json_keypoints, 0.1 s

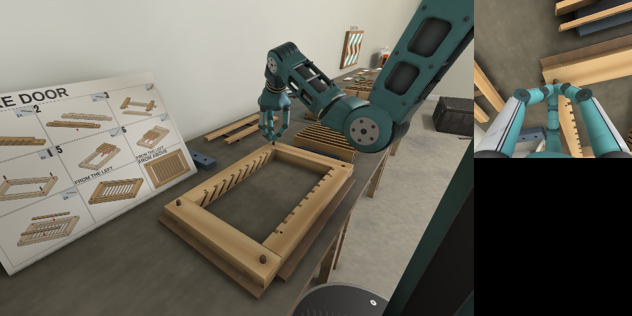R 342 -295 63, 1 1 -100, -24 97 0, 0, tips 0 -6 152, 7 4 152, -7 4 152. Base. Camera 337 394 357, 15 -86 -48, -99 -16 -2
{"arm": {"points": [341.0, -295.4, 182.9, 344.4, -304.3, 62.8, 339.6, -284.9, 62.9], "thumb": [0.0, -6.1, 151.9], "index": [6.7, 3.9, 152.2], "middle": [-6.8, 3.9, 152.3]}, "base": [0.0, 0.0, 0.000]}

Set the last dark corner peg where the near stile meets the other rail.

{"arm": {"points": [378.7, -293.0, 202.7, 388.1, -305.9, 82.7, 380.0, -275.1, 83.0], "thumb": [0.0, -16.1, 151.9], "index": [14.7, 8.9, 152.2], "middle": [-14.8, 7.9, 152.3]}, "base": [0.2, 0.0, 0.000]}
